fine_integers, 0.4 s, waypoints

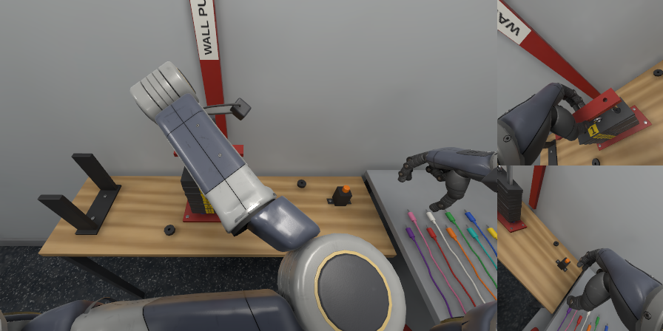R 375 -366 1052, 0 1 -100, 96 26 0, 63, tips 15 7 124, 24 86 125, 7 86 125, -10 40 66, -21 39 60. L 495 96 1063, 1 1 -100, -100 1 -1, 26, tips 15 -26 124, 23 -67 125, 6 -67 125, -10 -43 56, -22 -42 51. Base. Head 0 48. Camera 112 -2 1421, 67 0 -74, 0 -100 0
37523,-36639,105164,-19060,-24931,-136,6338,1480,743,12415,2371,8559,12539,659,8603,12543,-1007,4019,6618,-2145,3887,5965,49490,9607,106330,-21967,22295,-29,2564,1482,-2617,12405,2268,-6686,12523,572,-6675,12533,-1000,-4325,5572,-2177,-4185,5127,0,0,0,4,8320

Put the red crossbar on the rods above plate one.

37521,-36645,105160,-19064,-24936,-127,6335,1482,690,12432,2375,8570,12595,662,8586,12540,-1016,3995,6583,-2074,3938,5989,49452,9589,104689,-21969,22288,-40,1111,1884,-6286,10810,2068,-4667,11821,586,-4784,11715,-1030,-4270,5587,-2131,-4158,5152,-2,-6,0,16,8323
